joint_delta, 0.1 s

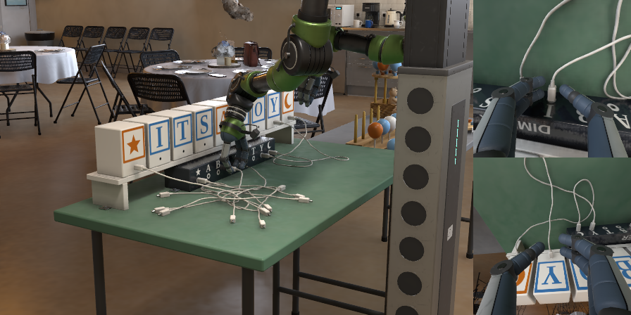R joints 2 -21 121 -39 -84 -88, 381 -299 992, 26 1 -97, 0 100 1, 22, tips 0 -20 146, 12 19 146, -12 19 147. L joints -31 7 69 -30 -89 -57, 445 49 837, 5 -14 -99, 7 99 -14, 22, tips 0 20 146, 12 -19 147, -12 -19 147. Torso joints 813. Base. Camera -579 1659 1328, 52 -82 -24, -85 -53 -1

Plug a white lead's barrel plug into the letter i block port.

R500500500500500500499t500500500i500500500 L500498505500498499499t500500500i500500500m500499500 B500500500
